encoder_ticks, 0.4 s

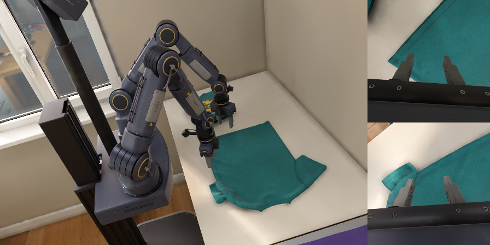R joints -43 51 -23 121 0 19 53, 345 -55 110, 0 0 -100, 43 90 0, 53. L joints -16 50 -15 100 -15 33 59, 475 150 109, 0 0 -100, 64 -77 0, 53. Torso joints 594. Base. Camera 227 -988 1048, 4 80 -60, 96 -20 -20
1555,2625,1789,3428,2044,2270,2650,53,1862,2619,1875,3190,1881,2428,2716,53,594,0,0,2048

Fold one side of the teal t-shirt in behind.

1586,2606,1748,3467,2085,2240,2696,49,1842,2598,1835,3263,1906,2376,2792,49,594,0,0,2048
